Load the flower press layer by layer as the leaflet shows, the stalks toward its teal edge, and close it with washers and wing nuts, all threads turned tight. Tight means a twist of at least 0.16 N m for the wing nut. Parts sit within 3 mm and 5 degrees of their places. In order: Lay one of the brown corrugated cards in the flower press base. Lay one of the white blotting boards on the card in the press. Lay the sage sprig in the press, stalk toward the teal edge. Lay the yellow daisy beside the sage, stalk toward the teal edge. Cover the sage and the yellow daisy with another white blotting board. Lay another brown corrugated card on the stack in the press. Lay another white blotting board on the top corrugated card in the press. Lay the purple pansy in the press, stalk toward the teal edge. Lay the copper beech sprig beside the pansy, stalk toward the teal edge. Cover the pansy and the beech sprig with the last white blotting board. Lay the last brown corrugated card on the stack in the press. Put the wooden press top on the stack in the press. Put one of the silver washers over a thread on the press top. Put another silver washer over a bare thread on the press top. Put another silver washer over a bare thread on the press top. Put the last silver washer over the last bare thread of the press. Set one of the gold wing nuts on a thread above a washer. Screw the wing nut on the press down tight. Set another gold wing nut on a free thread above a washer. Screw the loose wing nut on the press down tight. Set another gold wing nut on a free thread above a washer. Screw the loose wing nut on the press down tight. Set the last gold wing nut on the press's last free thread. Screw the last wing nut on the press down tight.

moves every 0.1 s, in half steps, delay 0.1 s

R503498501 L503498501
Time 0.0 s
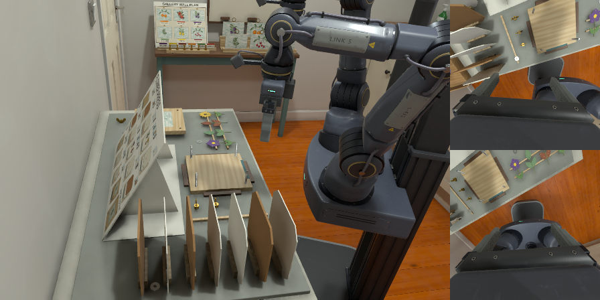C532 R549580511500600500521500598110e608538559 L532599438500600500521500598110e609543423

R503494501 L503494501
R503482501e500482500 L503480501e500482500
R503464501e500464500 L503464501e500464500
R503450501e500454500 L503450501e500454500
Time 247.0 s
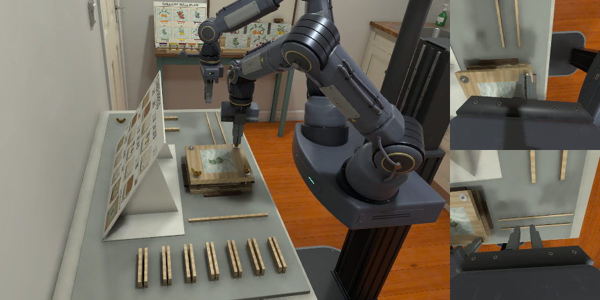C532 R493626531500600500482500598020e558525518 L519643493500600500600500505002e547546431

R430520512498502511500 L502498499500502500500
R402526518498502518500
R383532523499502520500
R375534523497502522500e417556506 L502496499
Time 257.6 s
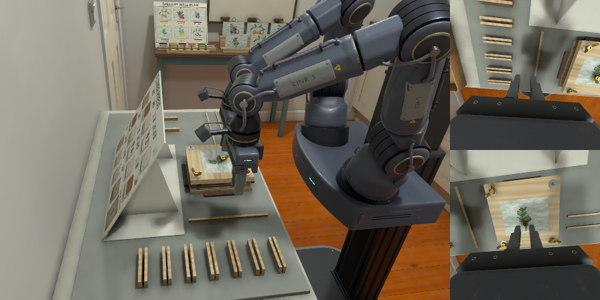C532 R508635472492600498484500599018e579533485 L516626412500600500481500598021e583529400

hold
hold
hold
hold
hold
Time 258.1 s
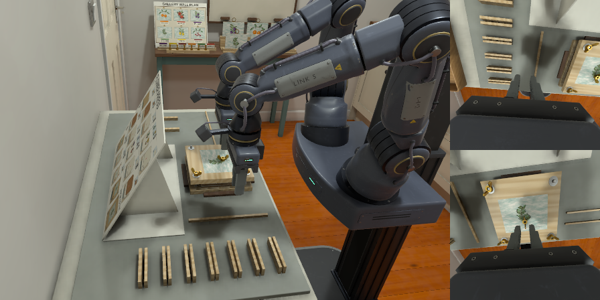C532 R508635472500600500484500599018e574534484 L516626412500600500481500598021e583529400

hold
R503508501
R503518501500498500500
R501530502
R501536502
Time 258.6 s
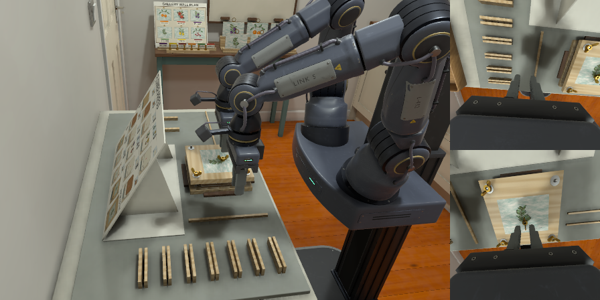C532 R508637472500600500483500599018e573535484 L516626412500600500481500598021e583529400

R501532502
R501524502
R501512502
R503504501
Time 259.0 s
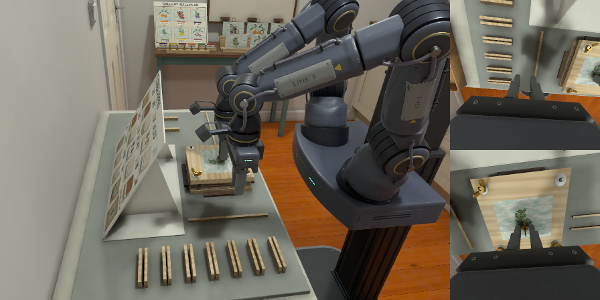C532 R508644472500600500483500599018e570537482 L516626412500600500481500598021e583529400

R503500501
hold
R501498502498498501482
hold
R503500501500500500500
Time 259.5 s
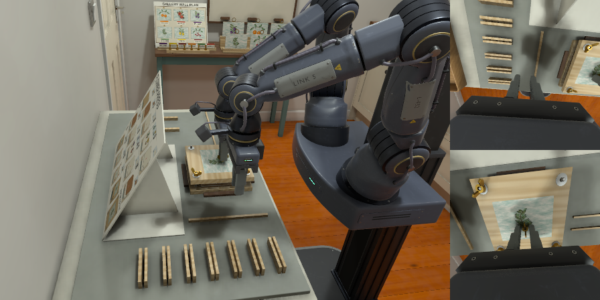C532 R508644472500600500482500598018e569537482 L516626412500600500481500598021e583529400

R503500501
hold
hold
hold
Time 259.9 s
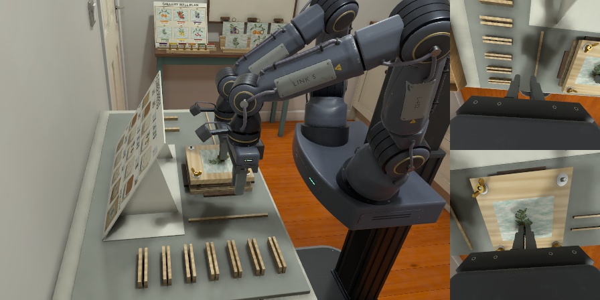C532 R508644472500600500482500598002e569537482 L516626412500600500481500598021e583529400

hold
R501482502e508498499 L498504513504512505479
R499464504500502500500e512492504 L494508530508526510500
R487454511500512500500e507492508 L490518555510548518500
R469458521500526500500e491498505 L484524576515568524500
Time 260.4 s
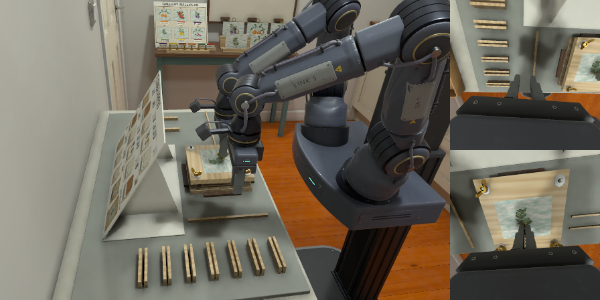C532 R508641472500600500483500599002e571536482 L515627415497600503490497599021e583529399

R444472535500544500500e470512498 L481530590519582529500
R428488543500558500500e450526492 L479530595522586532500
R421496547500564500500e441534489 L482532598522588532500
R425496546498564501500e442534493 L484530599522590532500
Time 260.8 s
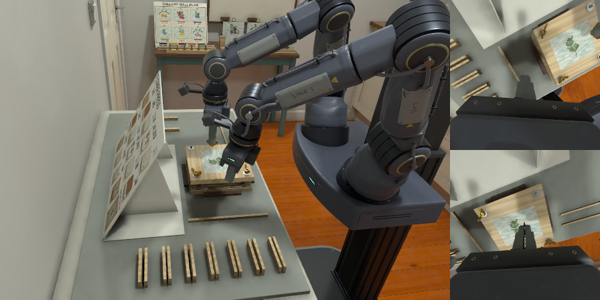C532 R497635478500600500512500599002e566538482 L511634432484596521545488588000e580532395

R439496539498552501500 L487530600522592532500
R460496525500534500500 L487528594522586532500
R479496514501516502500 L491522577520570527500
L494516555513548519500
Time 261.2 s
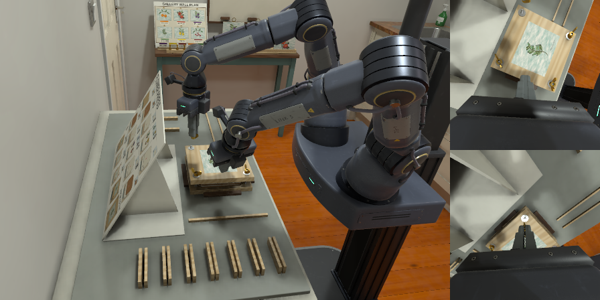C532 R485634485500600500546500589002e556544482 L508640450484588544588492547000e568546385

L499510528506526511500
R503498501500500500500 L500508511
L501510502
L503510501
